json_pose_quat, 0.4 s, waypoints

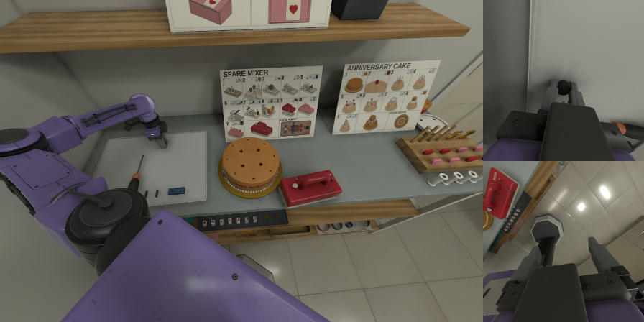R 341 -319 375, 0 0 -100, 0 -100 0, 94. L 373 608 21, 0 0 -100, -76 -65 0, 24. Base. Head 31 55. Camera 112 37 624, 49 29 -82, 52 -86 0
{"right": {"position": [0.341, -0.319, 0.375], "rotation": [0.000, -1.000, 0.000, 0.000], "gripper": 0.094}, "left": {"position": [0.373, 0.608, 0.021], "rotation": [0.002, -0.909, 0.418, -0.001], "gripper": 0.024}, "base": [0.000, 0.000, 0.000], "head": [0.541, 0.962]}

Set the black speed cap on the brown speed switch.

{"left": {"position": [0.379, 0.594, 0.087], "rotation": [0.003, -0.909, 0.418, -0.001], "gripper": 0.000}, "head": [0.539, 0.962]}
